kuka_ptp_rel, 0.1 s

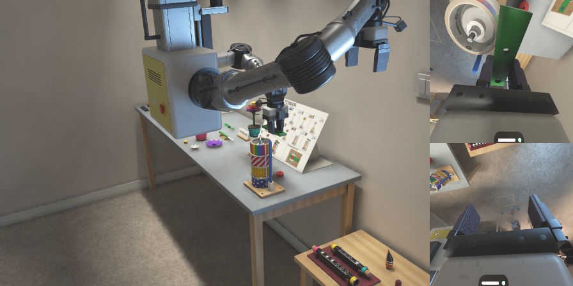R joints 162 71 -136 103 114 -109 27, 387 -473 607, 0 0 -100, 0 -100 0, 94. L joints 91 17 -107 114 84 -74 9, 395 1 269, 0 0 -100, 100 2 0, 31. Torso joints 496. Base. Camera -429 -1286 834, 36 85 -37, 91 -41 -7

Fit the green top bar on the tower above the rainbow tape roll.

R: PTP_REL {A1 -0.07, A2 0.28, A3 -0.12, A4 0.28, A5 -0.25, A6 0.14, A7 0.04}
L: PTP_REL {A1 -0.29, A2 -0.14, A3 -0.14, A4 -0.16, A5 -0.31, A6 0.14, A7 0.08}
L: GRIP(25.0)
SET_torso({t1 2.9})
